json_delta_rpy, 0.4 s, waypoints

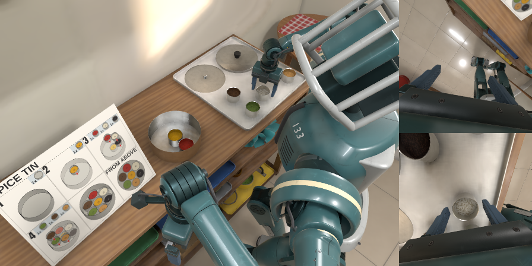R 266 -427 45, 0 0 -100, -99 14 0, 76. L 285 350 332, 0 0 -100, 0 -100 0, 110. Base. Camera 172 581 1006, 22 -58 -79, -93 -36 0

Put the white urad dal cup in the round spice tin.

{"right": {"position": {"x": 0.1, "y": 0.4, "z": -6.1}, "rotation": {"roll": -0.1, "pitch": -0.1, "yaw": 0.0}}, "left": {"position": {"x": 0.0, "y": 0.1, "z": 0.0}}, "base": {"forward": -0.1, "left": -0.2, "turn_left": 0.0}}
